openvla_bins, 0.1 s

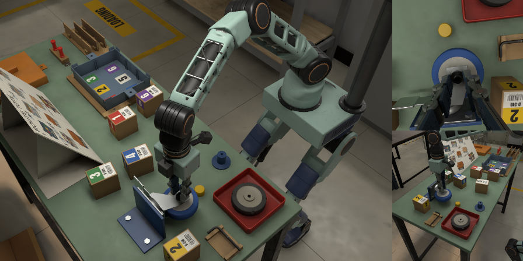R -43 158 1075, 1 65 76, 75 49 -43, 22. Base. Camera 1025, 1 -66 -75

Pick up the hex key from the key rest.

128 123 123 128 128 128 40 128 128 128
